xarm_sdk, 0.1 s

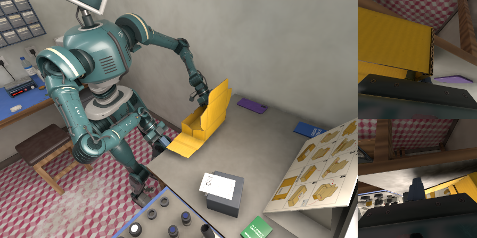R 382 -98 27, 70 -7 -71, 11 99 1, 0. L 497 212 32, 61 -18 -78, 12 98 -13, 9. Base. Camera 792 -579 729, -43 63 -65, 87 47 -12
right.set_servo_cartesian([382.3, -97.8, 27.3, 179.2, 44.6, 172.8])
right.set_gripper_position(0)
left.set_servo_cartesian([497.5, 212.4, 32.2, -170.6, 38.2, 178.8])
left.set_gripper_position(69)
base.move(0.0, 0.0, 0.0)

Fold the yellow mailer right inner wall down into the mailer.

right.set_servo_cartesian([383.5, -81.7, 52.3, 173.7, 44.7, 170.5])
right.set_gripper_position(3)
left.set_servo_cartesian([497.3, 210.9, 32.2, -171.5, 38.2, 178.2])
left.set_gripper_position(0)
base.move(0.1, 0.0, 0.0)
